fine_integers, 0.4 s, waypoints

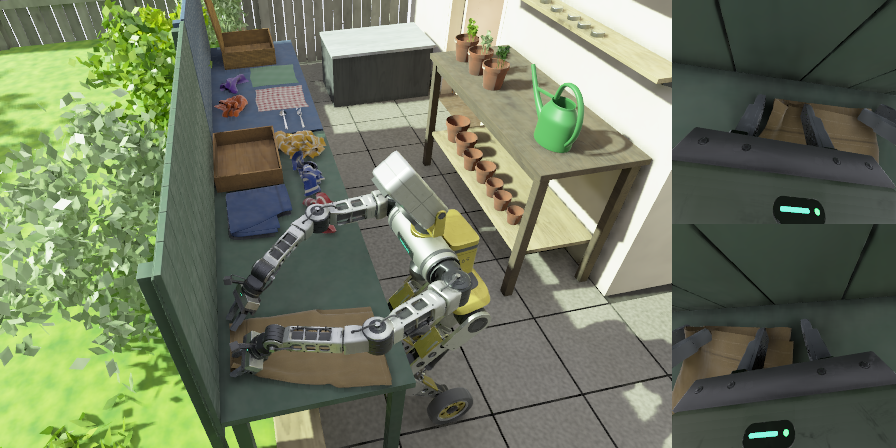R 717 -22 827, 64 19 -75, 11 -98 -16, 46. L 735 141 827, 61 -29 -74, -28 -95 14, 50. Base. Camera 677 1021 2112, -23 -71 -66, -94 33 -3
71721,-2188,82653,-27689,-630,-10201,4637,73530,14141,82672,27160,-3156,9962,5047,0,0,0

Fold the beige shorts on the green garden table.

70965,-1926,82053,-27694,-621,-10199,4637,72898,14149,81872,27167,-3145,9968,5047,-1,1,-3
